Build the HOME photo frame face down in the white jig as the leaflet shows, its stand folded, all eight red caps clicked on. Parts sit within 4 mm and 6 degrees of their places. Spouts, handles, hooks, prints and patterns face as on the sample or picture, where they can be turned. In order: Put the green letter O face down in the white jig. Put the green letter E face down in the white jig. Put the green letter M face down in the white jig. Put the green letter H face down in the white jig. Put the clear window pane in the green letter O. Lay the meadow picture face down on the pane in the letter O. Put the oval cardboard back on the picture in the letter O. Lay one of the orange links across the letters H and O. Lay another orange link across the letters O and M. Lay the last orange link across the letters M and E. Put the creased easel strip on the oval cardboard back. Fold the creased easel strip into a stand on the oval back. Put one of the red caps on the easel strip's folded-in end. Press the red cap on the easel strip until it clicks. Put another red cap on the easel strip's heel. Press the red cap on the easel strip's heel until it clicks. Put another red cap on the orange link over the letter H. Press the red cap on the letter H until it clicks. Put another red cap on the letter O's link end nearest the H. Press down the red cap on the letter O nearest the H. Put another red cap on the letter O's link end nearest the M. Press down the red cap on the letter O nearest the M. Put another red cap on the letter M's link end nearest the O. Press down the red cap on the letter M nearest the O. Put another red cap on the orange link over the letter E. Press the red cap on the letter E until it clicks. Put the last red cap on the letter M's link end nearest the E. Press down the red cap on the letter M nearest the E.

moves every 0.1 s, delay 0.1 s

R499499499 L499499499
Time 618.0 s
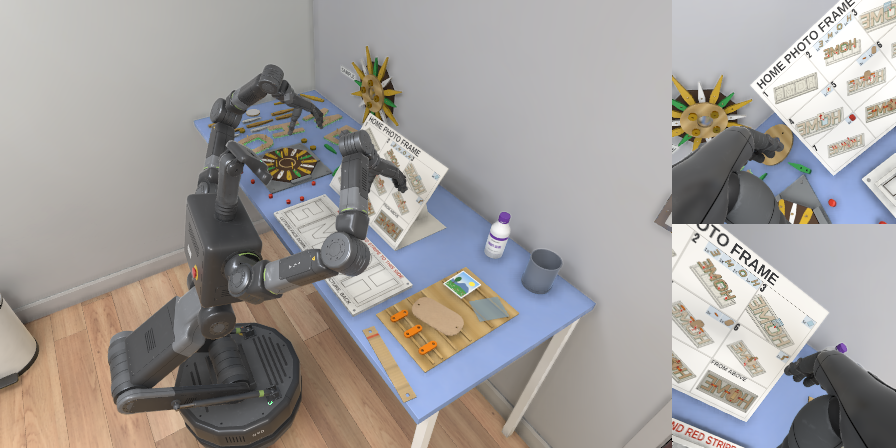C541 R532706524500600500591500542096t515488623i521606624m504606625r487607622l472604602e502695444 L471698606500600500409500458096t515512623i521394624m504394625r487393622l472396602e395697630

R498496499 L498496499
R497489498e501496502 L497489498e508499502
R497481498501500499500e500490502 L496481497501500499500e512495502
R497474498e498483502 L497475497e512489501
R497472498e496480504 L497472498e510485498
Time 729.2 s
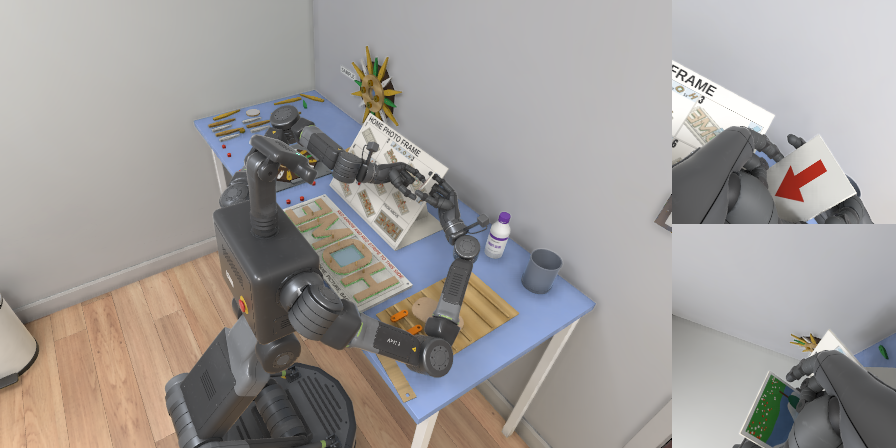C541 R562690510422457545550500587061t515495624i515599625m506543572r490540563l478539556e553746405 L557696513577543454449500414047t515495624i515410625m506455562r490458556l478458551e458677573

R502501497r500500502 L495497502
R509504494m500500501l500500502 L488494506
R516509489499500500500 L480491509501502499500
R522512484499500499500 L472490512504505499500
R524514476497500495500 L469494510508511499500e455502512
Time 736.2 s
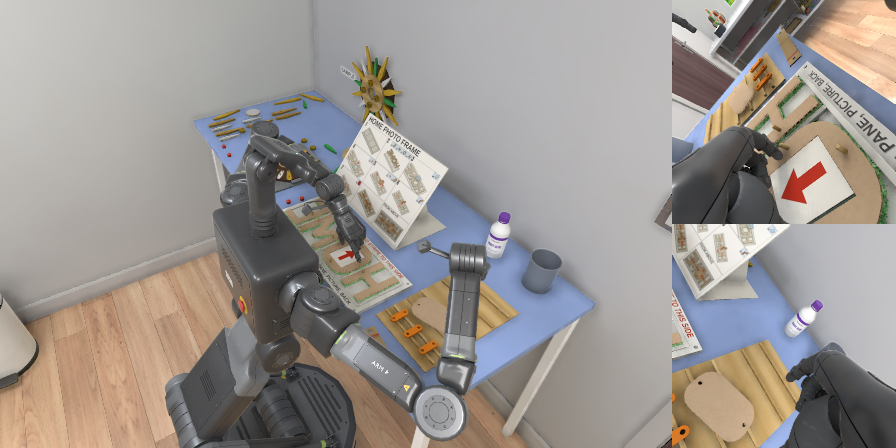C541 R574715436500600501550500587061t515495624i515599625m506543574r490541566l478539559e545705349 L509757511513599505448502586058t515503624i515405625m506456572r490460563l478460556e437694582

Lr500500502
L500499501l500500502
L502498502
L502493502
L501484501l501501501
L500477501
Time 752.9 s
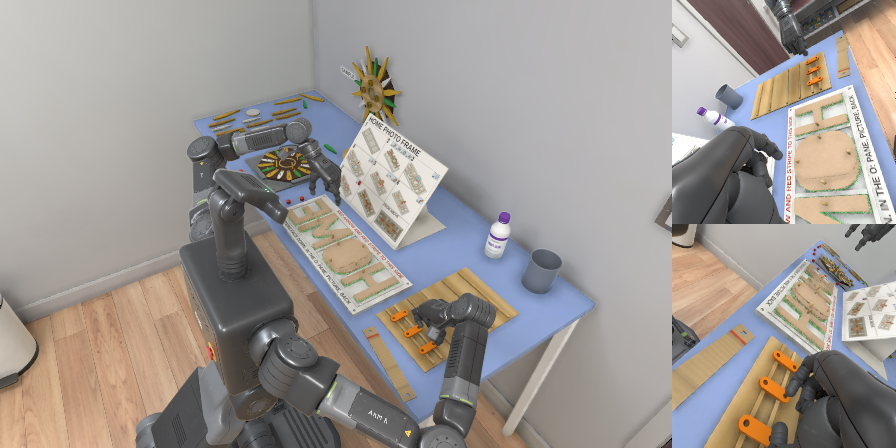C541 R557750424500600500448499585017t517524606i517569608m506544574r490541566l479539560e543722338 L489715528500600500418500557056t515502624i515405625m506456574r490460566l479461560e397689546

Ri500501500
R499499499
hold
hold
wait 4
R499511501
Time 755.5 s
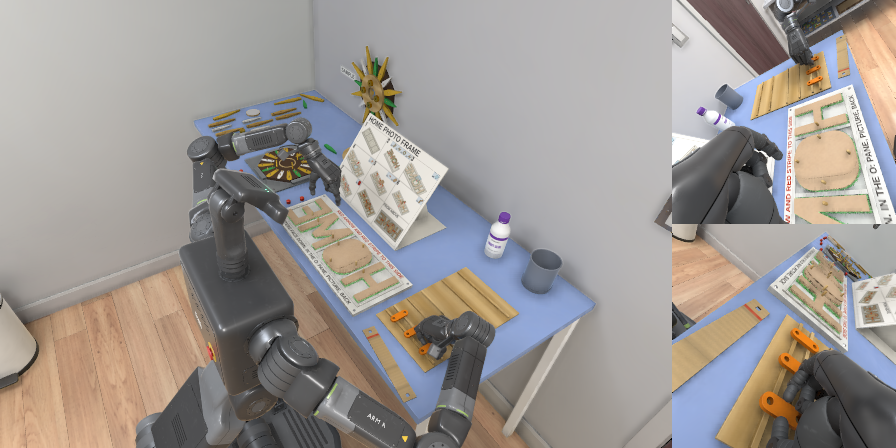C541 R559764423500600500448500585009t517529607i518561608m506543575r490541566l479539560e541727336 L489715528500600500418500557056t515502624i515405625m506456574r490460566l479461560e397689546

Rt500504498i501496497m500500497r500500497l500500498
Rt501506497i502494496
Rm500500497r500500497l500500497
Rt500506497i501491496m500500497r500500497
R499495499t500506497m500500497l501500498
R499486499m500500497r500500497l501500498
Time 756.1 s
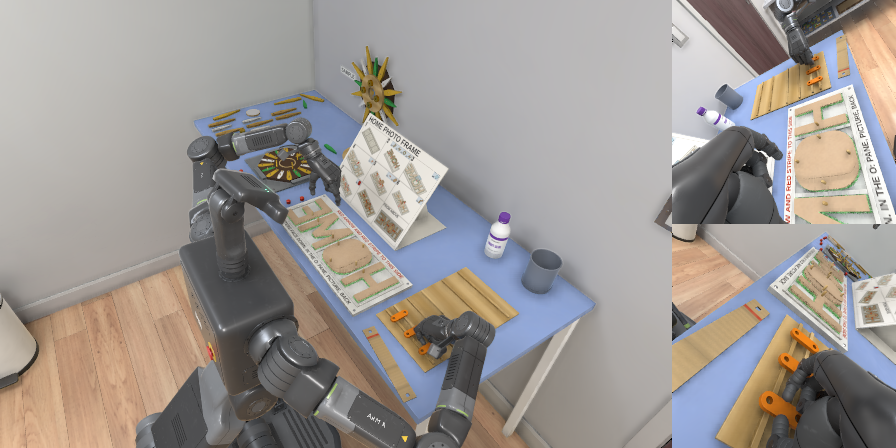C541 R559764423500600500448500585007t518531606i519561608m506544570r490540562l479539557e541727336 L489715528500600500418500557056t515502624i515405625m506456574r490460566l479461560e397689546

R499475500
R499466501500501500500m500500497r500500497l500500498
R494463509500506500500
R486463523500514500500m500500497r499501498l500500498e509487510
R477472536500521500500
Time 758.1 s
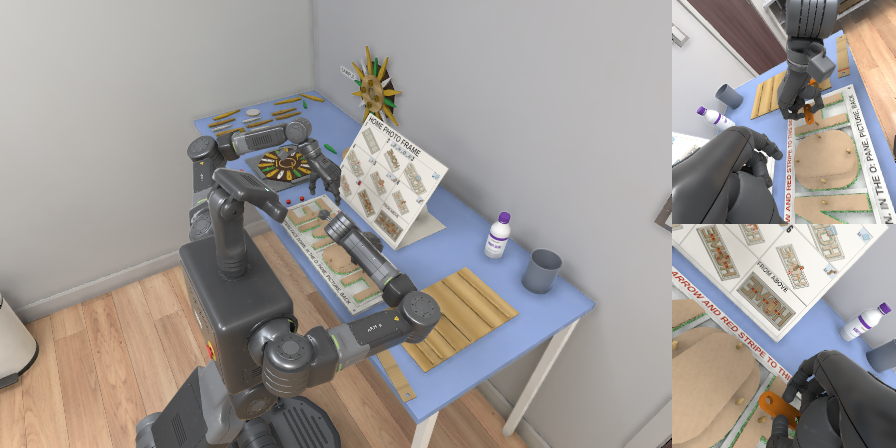C541 R517748491500600499580500560007t518531607i518561608m506545563r490542556l478541551e542713412 L489715528500600500418500557056t515502624i515405625m506456574r490460566l479461560e397689546

R499518501
R500509498
hold
hold
hold
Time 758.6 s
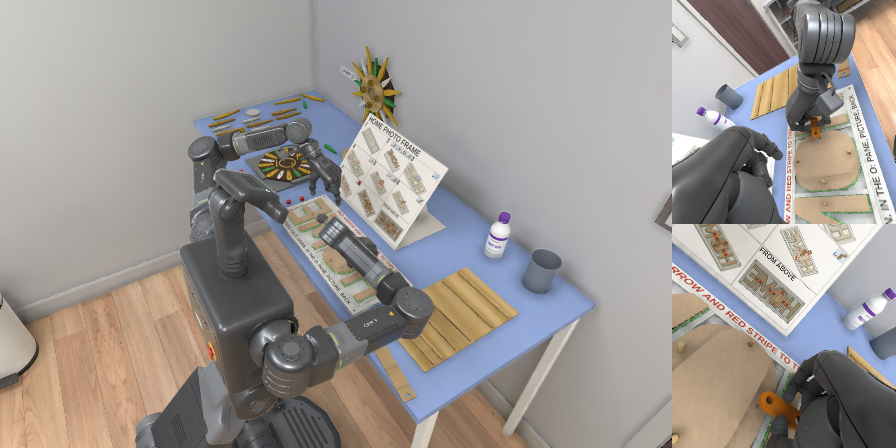C541 R516755494500600500584500555007t518531607i518561608m506545563r490542556l478541551e540716415 L489715528500600500418500557056t515502624i515405625m506456574r490460566l479461560e397689547

hold
hold
hold
R500498498
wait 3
R501502498501499501500
R501506498502498502500
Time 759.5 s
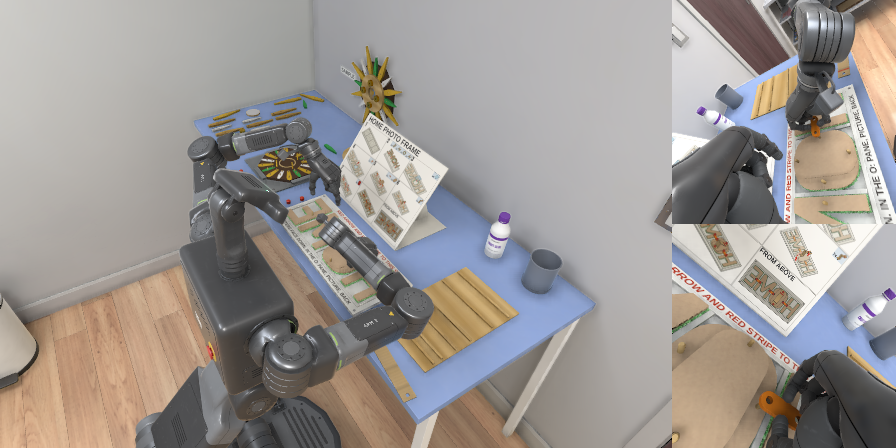C541 R516755494500600500584500555007t518531607i518561608m506545563r490542556l478541551e540716414 L489715528500600500418500557056t515502624i515405625m506456574r490460566l479461560e397689546

R501510498
R500512499
R500511499
R500507499
R500503499
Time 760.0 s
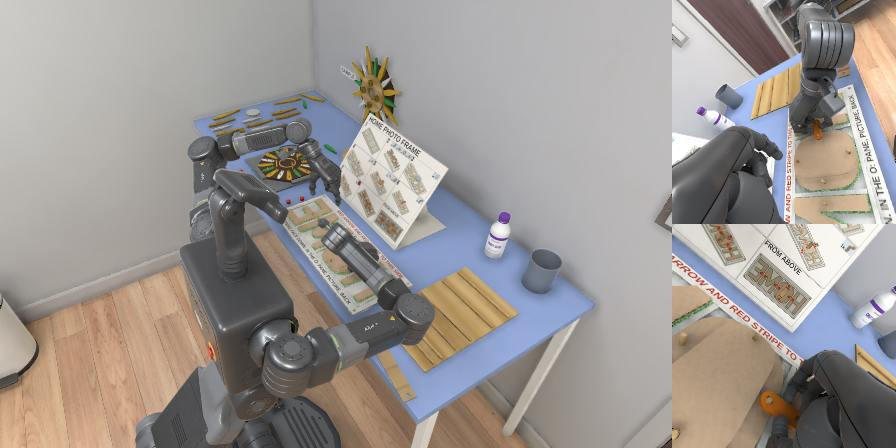C541 R516760494498600501583500556007t518531607i518561608m506545563r490542556l478541551e540719412 L489715528500600500418500557056t515502624i515405625m506456574r490460566l479461560e397689546

hold
hold
Rt499505497i501494497
Rt500502499i501498499
Rt500499500i500501500
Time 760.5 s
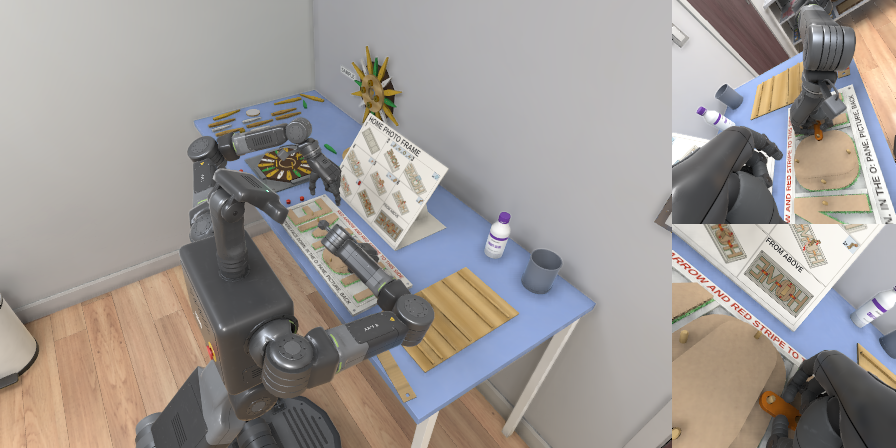C541 R516761494498600502583500556007t518531607i518561608m506545563r490542556l478541551e540720412 L489715528500600500418500557056t515502624i515405625m506456574r490460566l479461560e397689546

Rt500498500i500501500
Rt500497501i499502500
Rt500497500i499503500
Rt499495501i499506500m500499502r500499502l500499501
Rt499497499m500499506r500499504l500499503
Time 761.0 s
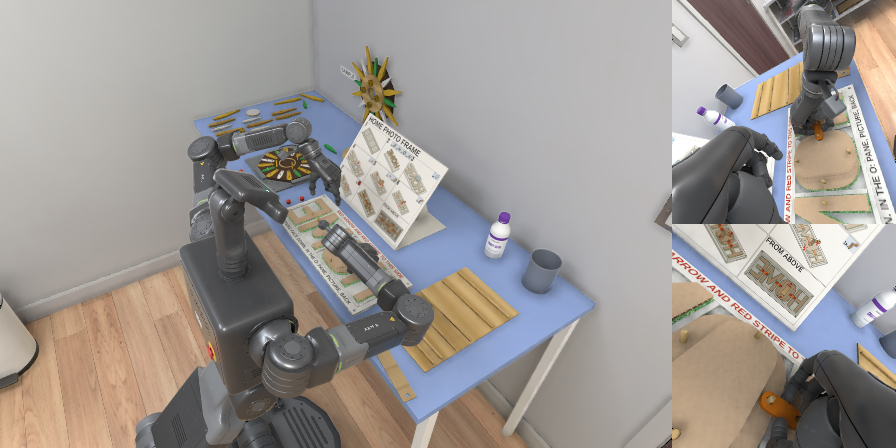C541 R516761494498600502583500556011t518528607i518564608m506545563r490542556l478541551e540720412 L489715528500600500418500557056t515502624i515405625m506456574r490460566l479461560e397689546

Rm500499508
Rm500499507r500499506l501499505
Rm500500505
Rm500501503r500499505l500500503
R500498498i500500499m500501502r500500502l500500502
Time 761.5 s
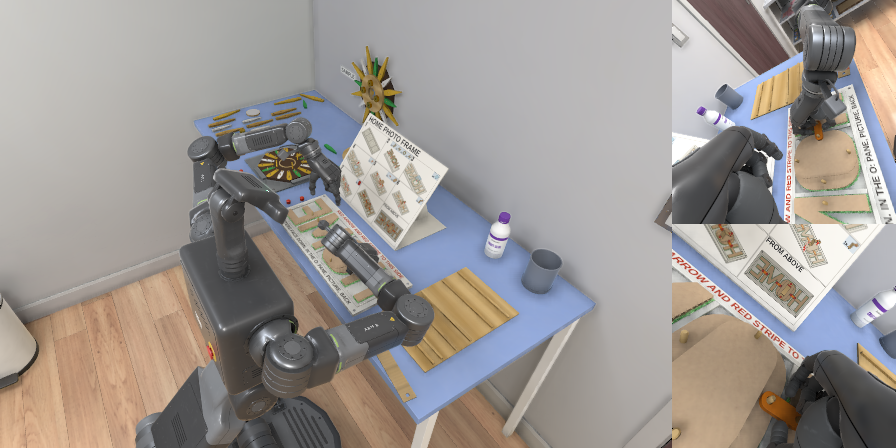C541 R516761494498600502583500556016t517525606i517569608m506543572r490540563l479540557e540720412 L489715528500600500418500557056t515502624i515405625m506456574r490460566l479461560e397689546

R500492498r500500502l500500502
R500484499
R499476499
R499472499e501483504
R500472499
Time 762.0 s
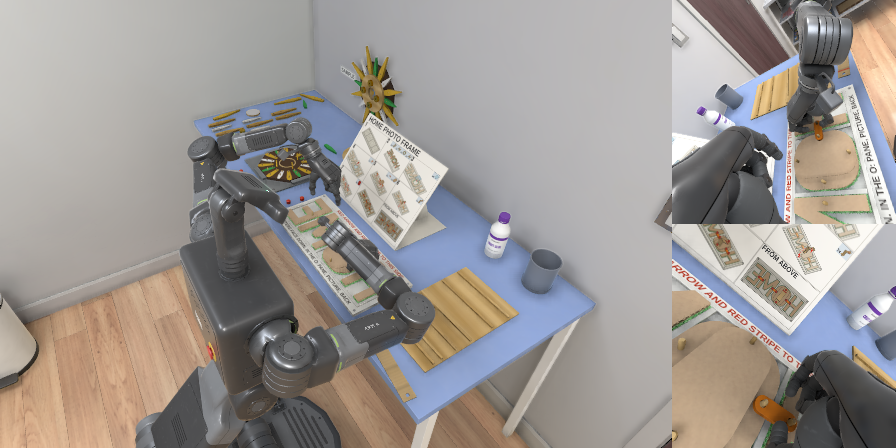C541 R516756494498600502583500556016t517525606i517569607m506544574r490540566l478540559e541717413 L489715528500600500418500557056t515502624i515405625m506456574r490460566l479461560e397689546

R500475499
R499485498
hold
hold
R500499499
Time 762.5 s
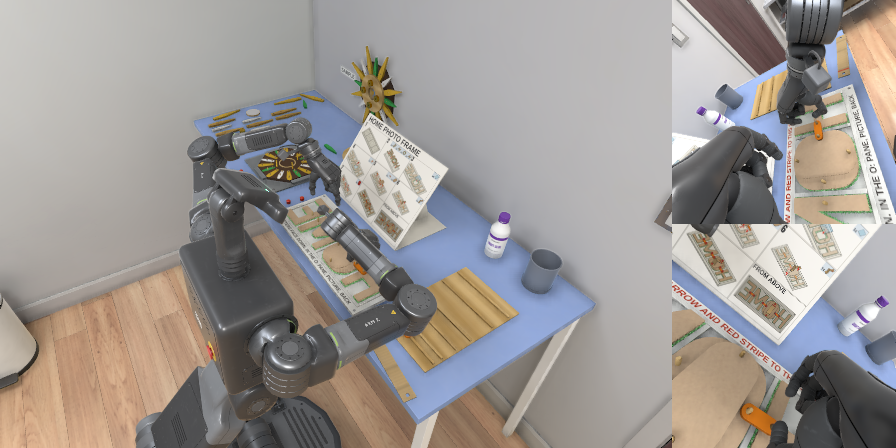C541 R516747494498600501583500556016t517525606i517569607m506544574r490540566l478540559e541712414 L489715528500600500418500557056t515502624i515405625m506456574r490460566l479461560e397689546

hold
hold
Lt500503500i501497500
Lt500506500i501493500
Lt500509499i500491499
Lt500507499i500494499
Lt500504499
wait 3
R504495490e506491492 L505502490500501500500t500495501i500505501
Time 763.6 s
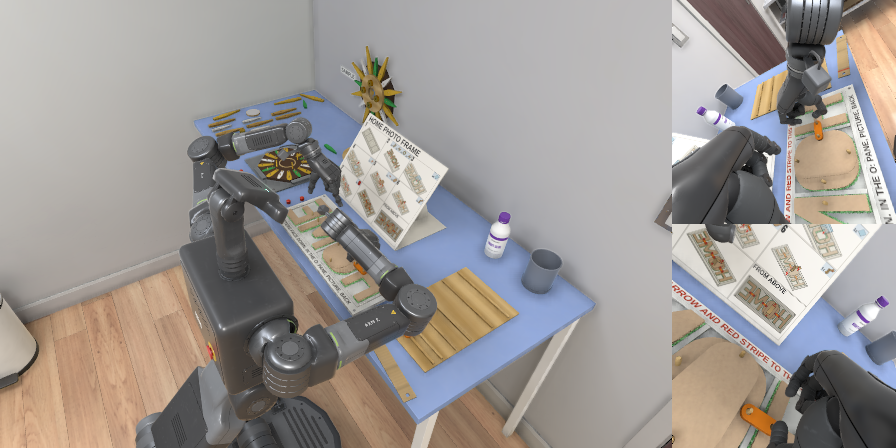C541 R516747494498600502583500556016t517525606i517569607m506544574r490540566l478540559e541712414 L489715528500600500418500557071t515512623i515396624m506456574r490460566l479461560e397689546

R510492480e513483482 L511506481500503500500t500489501i500511501
R515488469e517483472 L518510472500504500500t500489501i500512500
R518487463500500500500e518481466 L521512467500504500500t500490499
R521484457e518478458 L524514462500505500500t500490494i500508490
R523484453e517482452 L526517459500506500500t500488487i500512483
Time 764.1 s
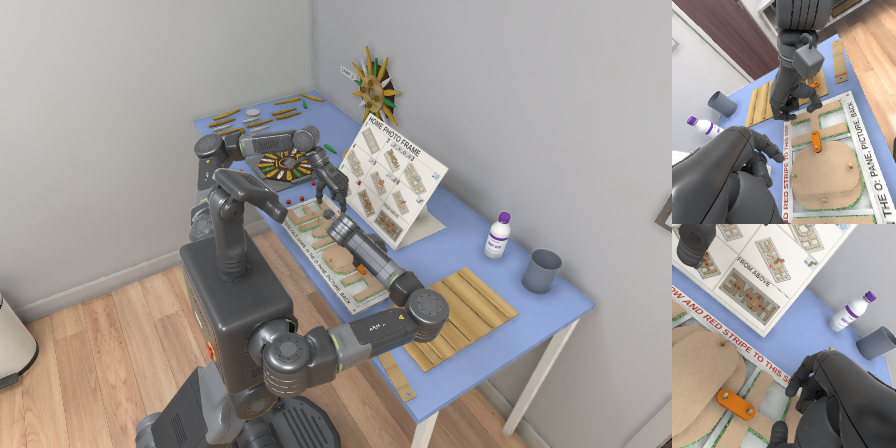C541 R521743483499600502583500556016t517525606i517569607m506544574r490540566l478540559e547705403 L495719519500600500421500561051t515499624i515410625m506456574r490460566l479461560e404687547

R524482451e513489450 L528517457500506500500t501489484i501510484
R524482450e511492446 L529518455500506500500t501491488i501509491
R524482451499500500500 L529517455500506499500t501489494i501508498
R524482451 L528518455500507499500t500498498i500501499l500500499
R524482451 L528517456500507499500t500499499i500501500l500499500e547496491
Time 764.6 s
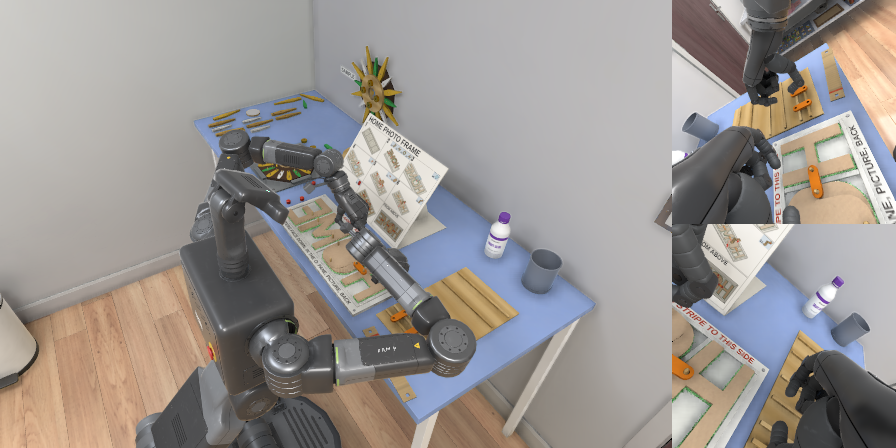C541 R534735459499600502583500556016t517525606i517569607m506544574r490540566l478540559e554699377 L509729498499600500428499569025t516481607i517427607m506456574r490460566l479461560e423684547

R524483451 L528517456500506499500t500498500i500502500l500499500e548497488
R524482450 L528517456500506499500l500500501e548498485
R524482451 L528518456500506500500t500497500e549501482
R524482451499500499500 L529518457500506500500t500499500l500501500e549504480
R524483452 L528518458500506499500t500497499i500503499m500500499r500500499l500500498e546506477
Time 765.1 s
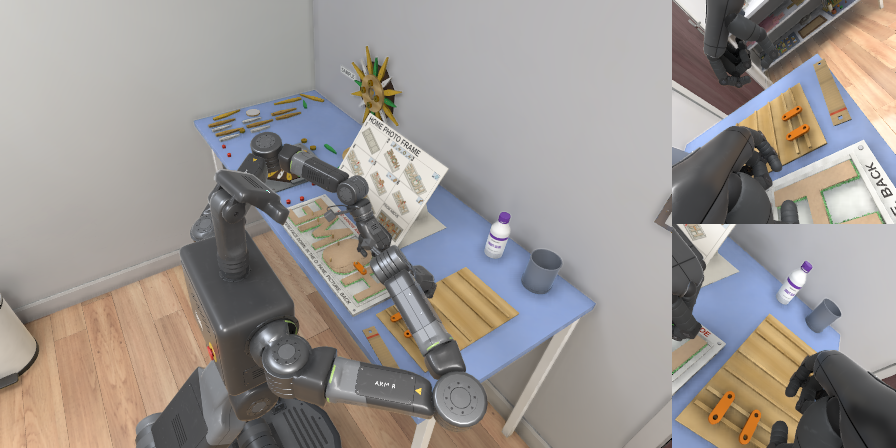C541 R546726435499600501583500556016t517525606i517569607m506544574r490540566l478540559e550697347 L524738476499600500436499577020t516478607i517430607m506456574r490460566l479461560e448683541

R522483454 L527516460500506499500t500501500i500501500m500500501r499500500l500500499e542508476
R520484457 L524515462500506499500t500498500i500503500m500500499e538508475
R518485463e478503466 L521513467499505499500t501500501i500499501m500500501r500500501e533510477
R516487468 L518511471499504499500t501499500e527507478
R512491474 L514510478500503500500e522508481
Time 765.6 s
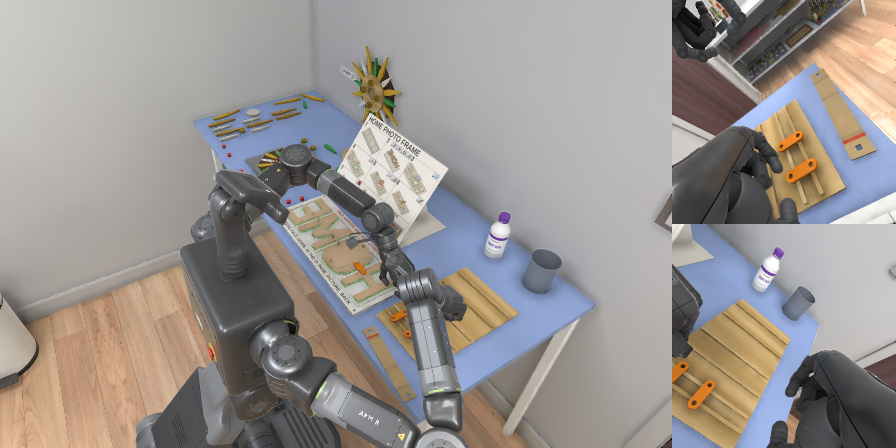C541 R558718412500600501583500556016t517525606i517569607m506544574r490540566l478540559e539697324 L537746456500600500445499583017t517476607i517432607m506456574r490460566l478461559e469687528

R509491480 L512506482500503499500
R504494488 L506504490
hold
hold
hold
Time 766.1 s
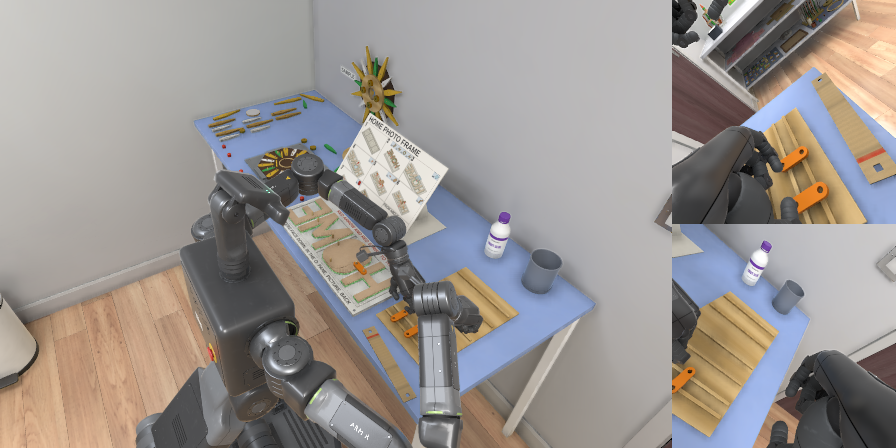C541 R562716403500600501583500556016t517525606i517569607m506544574r490540566l478540559e533697317 L543750448500600500448500585017t517475606i517430608m506456574r490460566l478461559e476690522

hold
hold
hold
R498499502 L498498501
hold
hold
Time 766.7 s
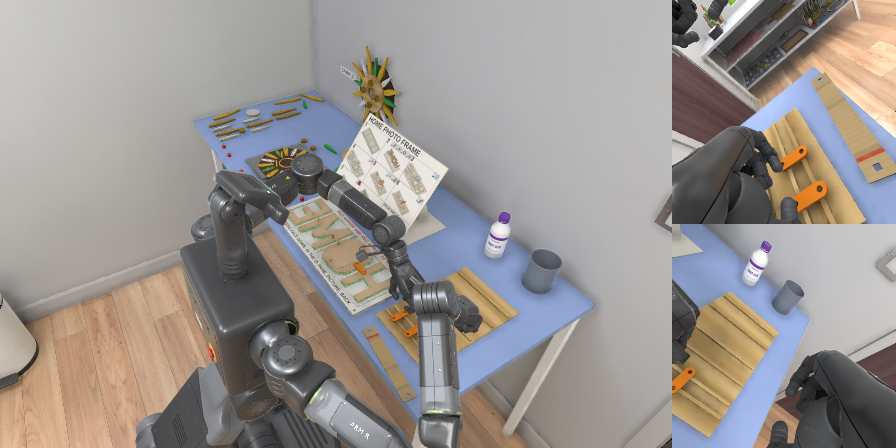C541 R562716404500600500583500556016t517525606i517569607m506544574r490540566l478540559e534697317 L542750448500600500448500585017t517475606i517430608m506456574r490460566l478461559e475690522

hold
hold
L499510501
L498522501
L498529501
L498527501e503511498
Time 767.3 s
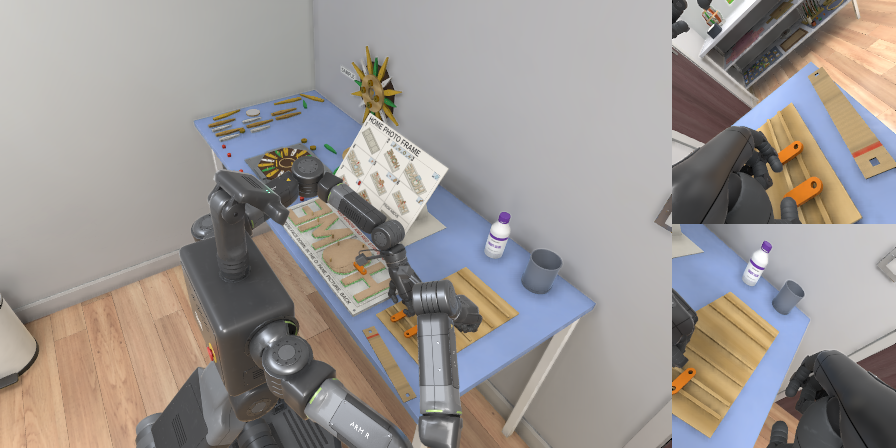C541 R562716404500600500583500556016t517525606i517569607m506544574r490540566l478540559e534697317 L542755449500600500448500585017t517475606i517430608m506456574r490460566l478461559e476692523

L499522501e503509498
L499516500
L498509500
hold
hold
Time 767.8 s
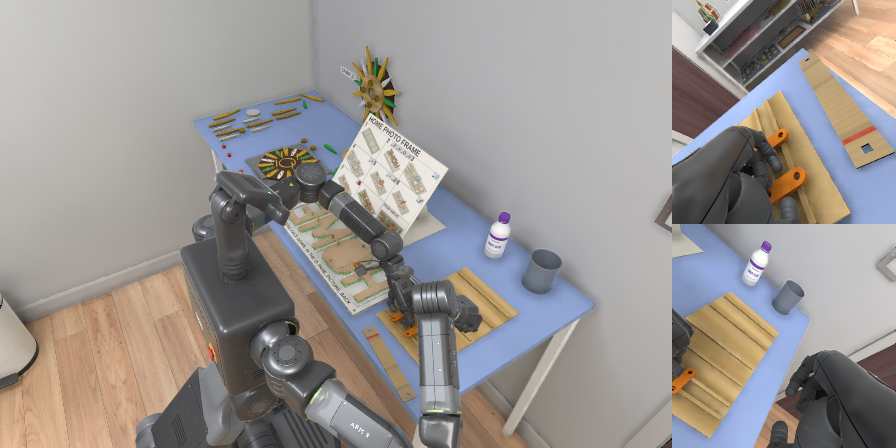C541 R562716404500600500583500556016t517525606i517569607m506544574r490540566l478540559e534698317 L542764449500600500448500585017t517475606i517430608m506456574r490460566l478461559e477697522

hold
Lt500495500i500505500
hold
Li500505500
Li501505500
Lt500499500i501505500
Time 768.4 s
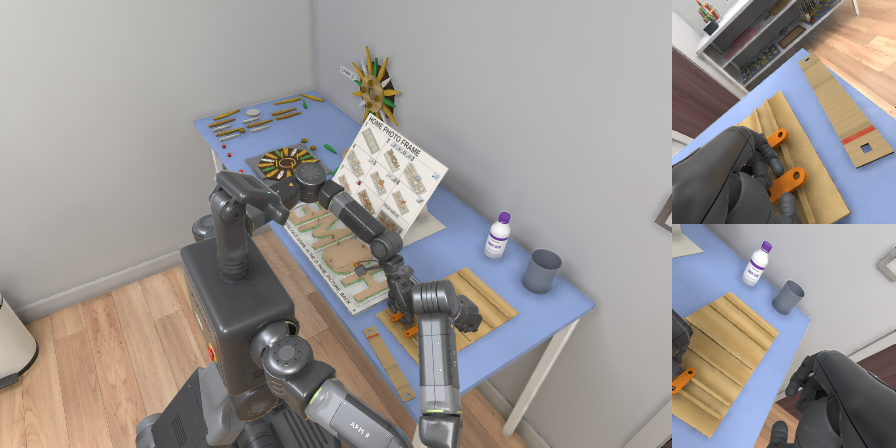C541 R562716404500600500583500556016t517525606i517569607m506544574r490540566l478540559e534698317 L542764449500600500448500585010t517471606i517436608m506456574r490460566l478461559e477697522

Lt500498500i501505500
Lt500501500i500501499
Lt500499499i500503498m500500499r500500499
Lt501496498i501505497m500500497r500500497l501499498
Lt501493497i501506497
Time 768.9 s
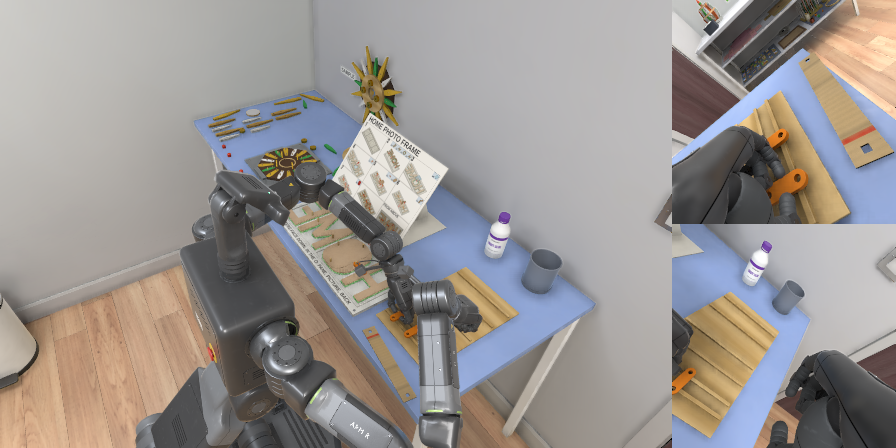C541 R562716404500600500583500556016t517525606i517569607m506544574r490540566l478540559e534698317 L542764449500600500448500585008t517471606i518439608m506456574r490460566l478461559e477697522

Lm500500497r500500497l501499497
Lt500493497i501508497m500500497r500500497
L499495500m500500497r500500497l500500498
L499486500m500500497r500500497l500500498
L499475501500499500500
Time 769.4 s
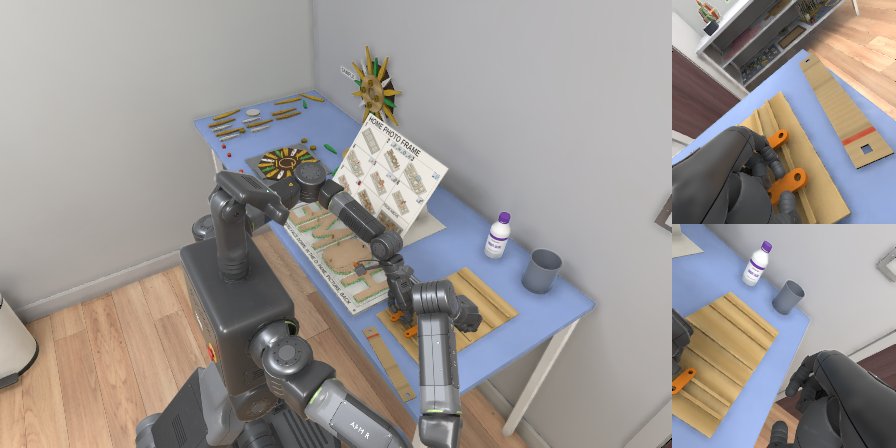C541 R562716404500600500583500556016t517525606i517569607m506544574r490540566l478540559e534698317 L542763449500600500448500585007t518469607i518439608m506456569r490460561l479460555e477697522

L498466502m500500497r500499497l500499498
L494462509500495500500e490477507
L487464521500489500500m500500497r500499498l500499498e479471515
L481472531500484500500e469470522
L477484536499481500500m500499498r499499499l500499498e464474523
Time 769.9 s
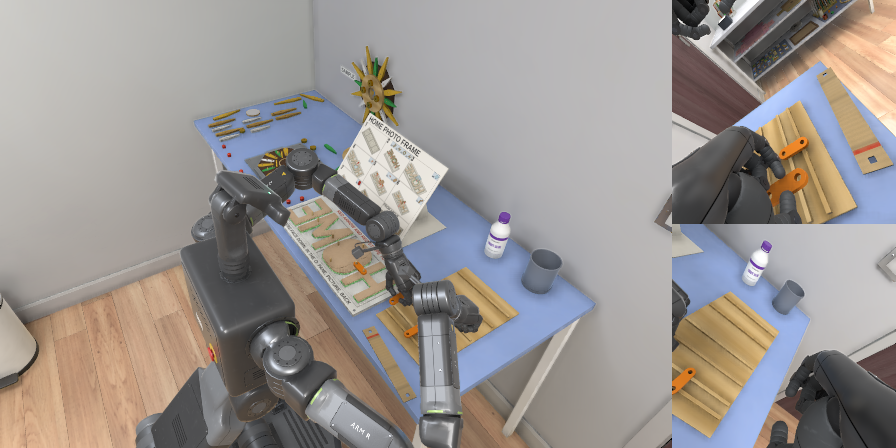C541 R562716404500600500583500556016t517525606i517569607m506544574r490540566l478540559e534698317 L539747454500600500439500579007t518469607i518439609m506456565r490459557l478459552e472687526

L476494537500480501500
L477497538500480501500
L478498536500480500500r500499499
L478500536500479500500
L477500536500479500500e464491514
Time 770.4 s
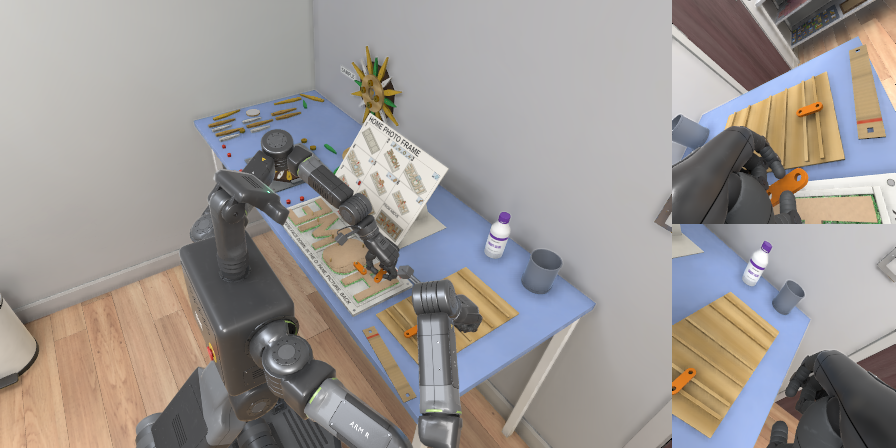C541 R562716404500600500583500556016t517525606i517569607m506544574r490540566l478540559e534697317 L528744472500600500416500554007t518469607i518439609m506455563r490458556l478458551e454678536

L477499536500479500500
L478499535500480500500
L479499535501480501500
L479499535501480501500
L478499536500479500500e467503507
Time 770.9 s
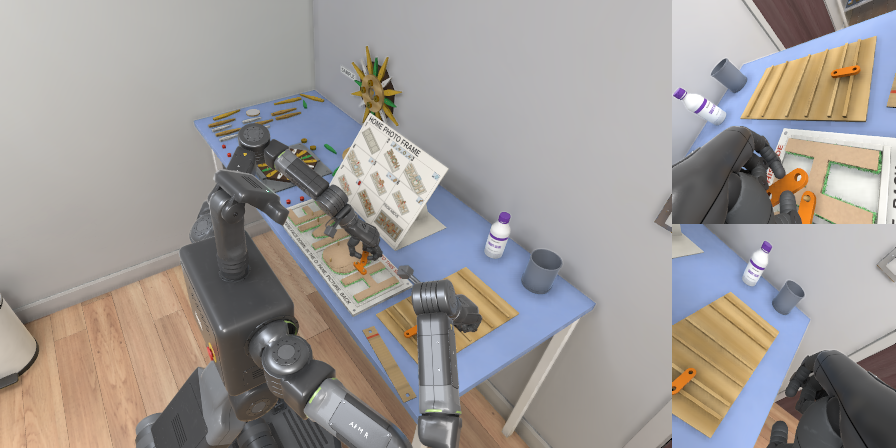C541 R562716404500600500583500556016t517525606i517569607m506544574r490540566l478540559e534697317 L518744490500600500402500521007t518469607i518439609m506455563r490457556l478458551e436676543

L477500536500479500500
L478499536500479500500
L478499536500480501500
L478499536501480501500
L478501536501480501500e470507502
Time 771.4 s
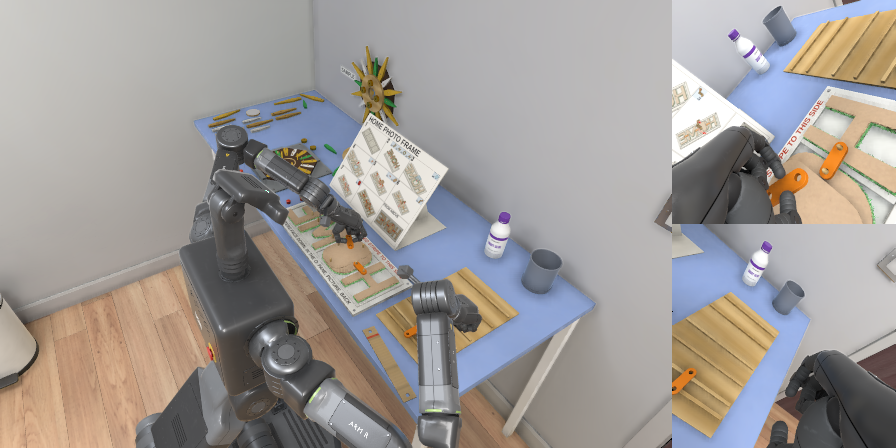C541 R562716404500600500583500556016t517525606i517569607m506544574r490540566l478540559e534697317 L507744508500600499401500485007t518469607i518439609m506455563r490457556l478458551e418680547

L479503536501480500500e472509501
L481508532500483500500e474511501
L484515526500486500500e481513501
L488521518500491501500e488518502
L494523509
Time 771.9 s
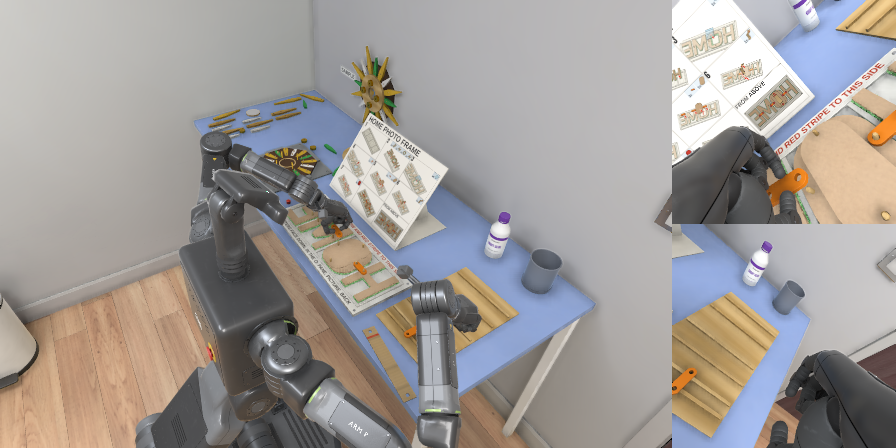C541 R561716404500600500583500556016t517525606i517569607m506544574r490540566l478540559e534697317 L497749524500600500410500456007t518469607i518439609m506455563r490457556l478458551e405685547

L499519503
L501509500501499500500
hold
L499499499500500500500
Lt499494496
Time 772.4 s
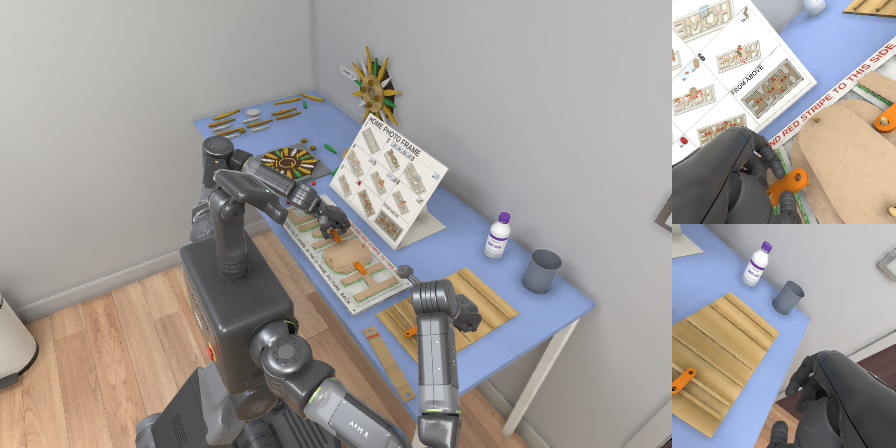C541 R562716404500600500583500556016t517525606i517569607m506544574r490540566l478540559e534697317 L497755526500600500411500454007t518469607i518439609m506455563r490457556l478458551e405690548

hold
hold
hold
L501500500
L502500500
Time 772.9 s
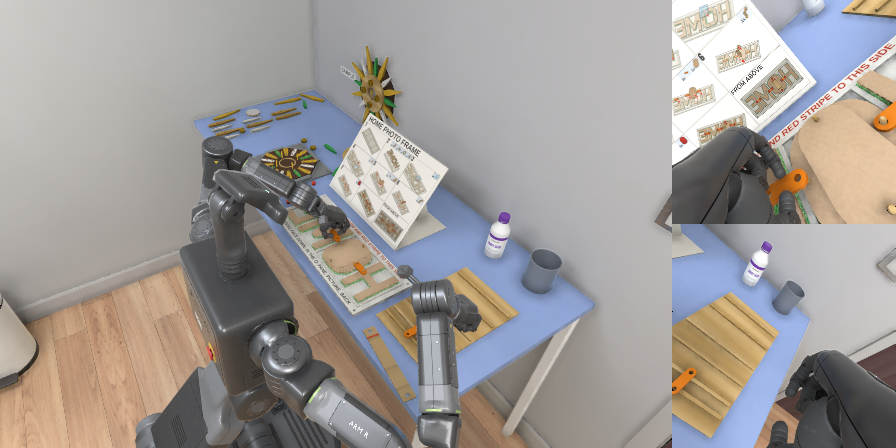C541 R562716404500600500583500556016t517525606i517569607m506544574r490540566l478540559e534697317 L496755526500600500411499454007t517469607i518439609m506455563r490457556l478458551e405690548

hold
hold
hold
L500502500499498499500
L500505500498496498500
L499510500498497498500
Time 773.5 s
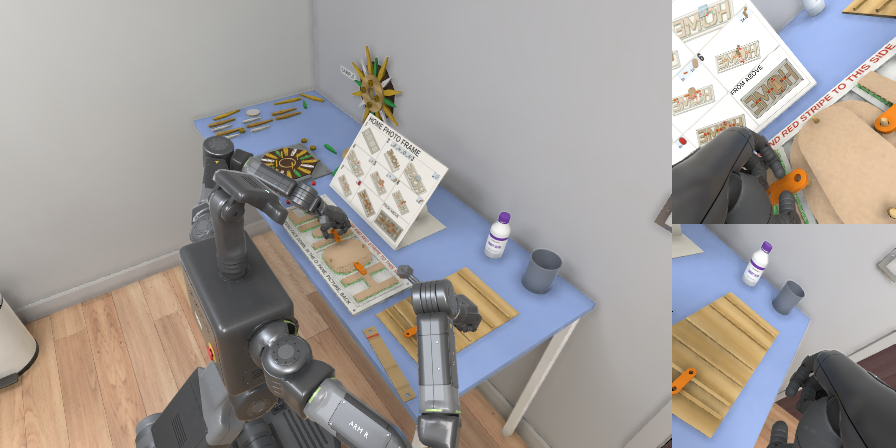C541 R562716404500600500583500556016t517525606i517569607m506544574r490540566l478540559e534697317 L497755526500600500411500454007t517469607i518439609m506455563r490457556l478458551e405690548

L499512500
L499511500
L500507500
hold
L500501500
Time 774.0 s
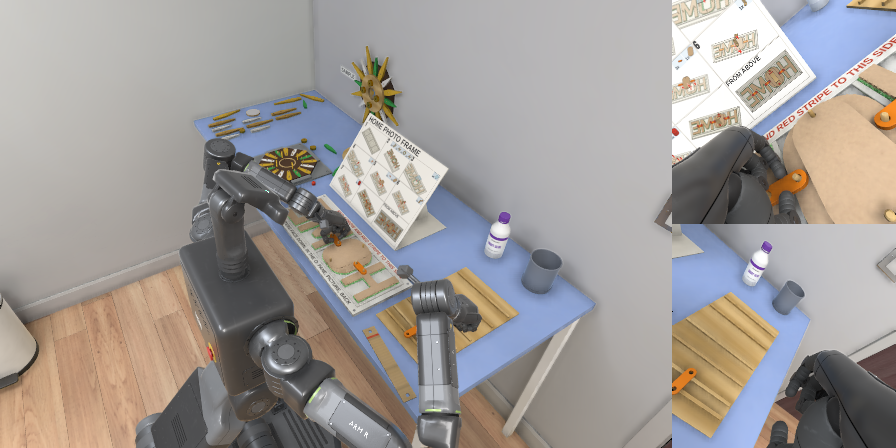C541 R562716404500600500583500556016t517525606i517569607m506544574r490540566l478540559e534697317 L497761525502600498413500451007t517469607i518439609m506455563r490457556l478458551e406692548

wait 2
Lt500497498i501505498
Lt499500500i500501500
Lt500501500i500499500
Lt500502500i500498500
Lt500503500i500497500
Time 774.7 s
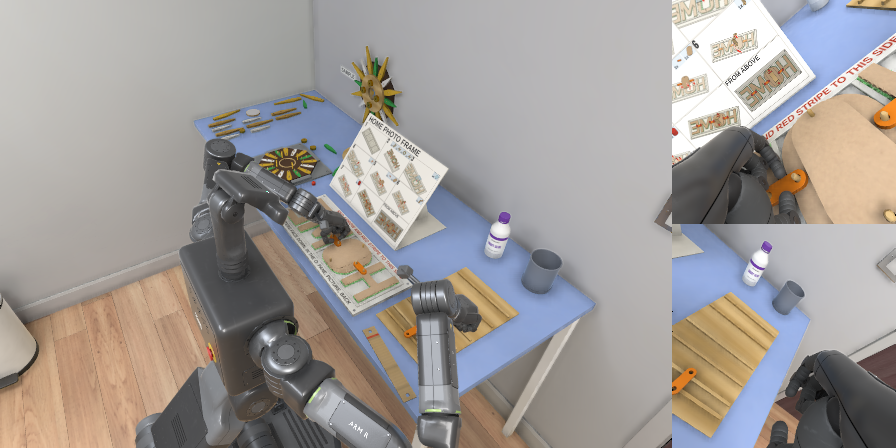C541 R562716404500600500583500556016t517525606i517569607m506544574r490540566l478540559e534697317 L497761525502600498413500451007t517469607i518439609m506455563r490457556l478458551e406692548

Lt500503500i500497500
Lt500505500i499494499m500501504r500502503l500501501
Lt500503500m500500506r500502506l501502505
Lm500500506r500502506l500502504
Lm500500506r500500503l501502505
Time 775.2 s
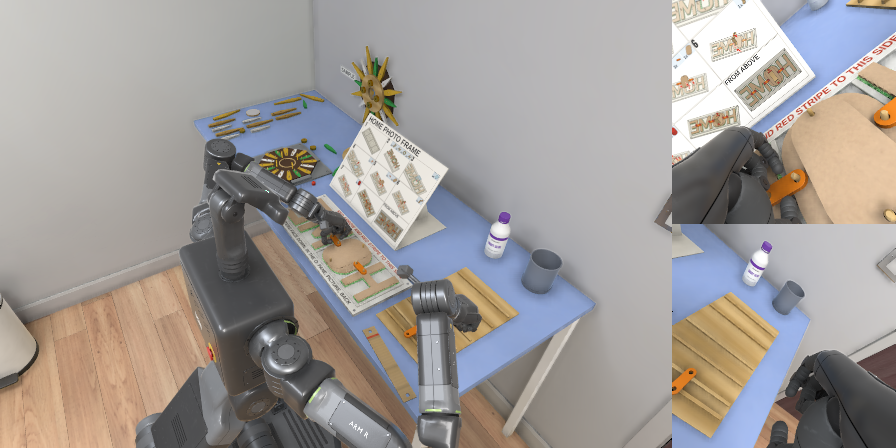C541 R562716404500600500583500556016t517525606i517569607m506544574r490540566l478540559e534697317 L497761526502600498413500451016t517475607i517432608m506456567r490459559l478459552e406692548

L500499500m500501505r500500502l500501504
Lr500500502l501501504
L500495500m500500502r500500502l500500502
L500489500i500501500r500500502
L500481500r500500502l500500501
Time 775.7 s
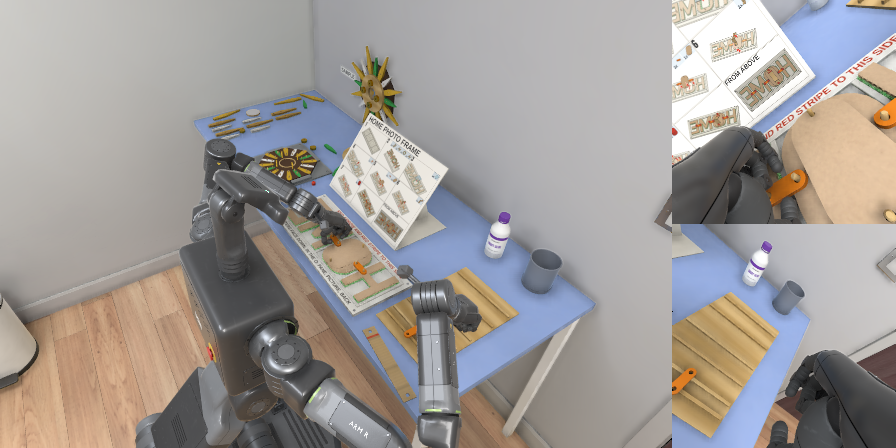C541 R562716404500600500583500556016t517525606i517569607m506544574r490540566l478540559e534697317 L497761526502600498413500451016t517475607i517431608m506457574r490460564l479461559e406692548

L499474500
L499471500
L499473500
L500481500
L500490500
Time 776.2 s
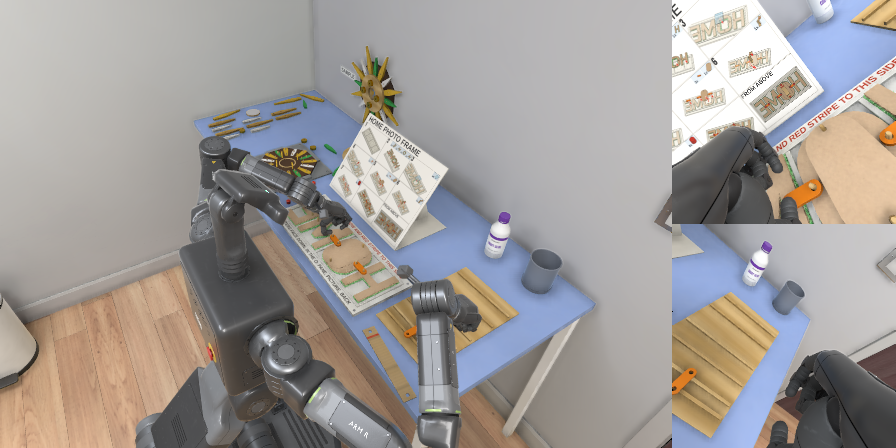C541 R562716404500600500583500556016t517525606i517569607m506544574r490540566l478540559e534697317 L497749525502600498413500451016t517475607i517432608m506456574r490460566l478461560e403689548

hold
hold
hold
L505500492500504500500t500501500i500499500e508494500
L511500483500508500500e515491501
L516500474500511500500e523489501
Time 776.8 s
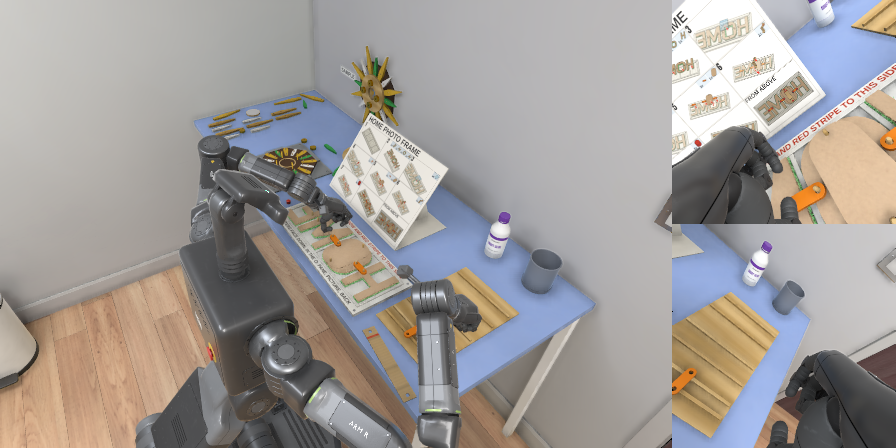C541 R562715404500600500583500556016t517525606i517569607m506544574r490540566l478540559e534697317 L497747525502600498412500452016t517475607i517431608m506456574r490460566l478461560e404688548

L518501469500514500500
L521501464500517500500
L523500462500518500500
L523501460500519500500
L523500461500519499500e536491495
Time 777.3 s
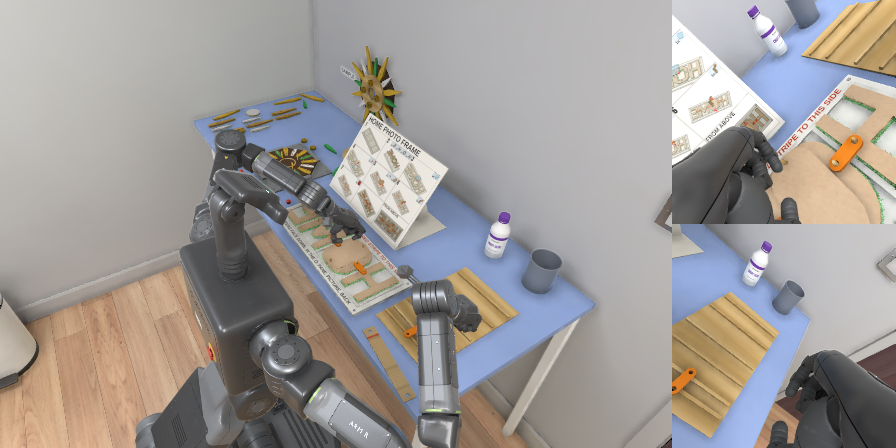C541 R562716404500600500583500556016t517525606i517569607m506544574r490540566l478540559e534697317 L507747509501600498403500476017t517476607i517431608m506456574r490460566l478461560e418683548

L523501462500519499500e536490493
L523500461500520499500
L522501461500520500500
L522500462500520500500
L522501463500519500500
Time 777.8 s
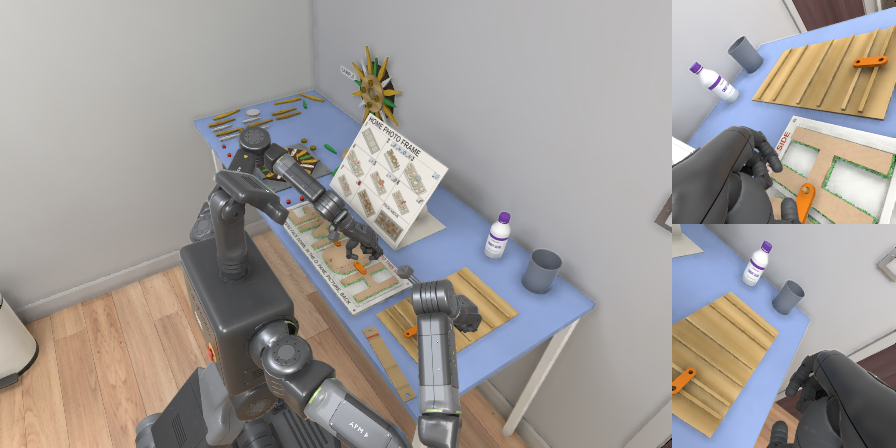C541 R562716404500600500583500556016t517525606i517569607m506544574r490540566l478540559e534698317 L519748489500600498401500510017t517476607i517431608m506456574r490460566l478461560e437679544

L522500463500519499500e536496484
L521500462500519499500e536497482
L521500462500520499500e534499482
L521501463500519499500e535505480
L522500462500519499500e534506479
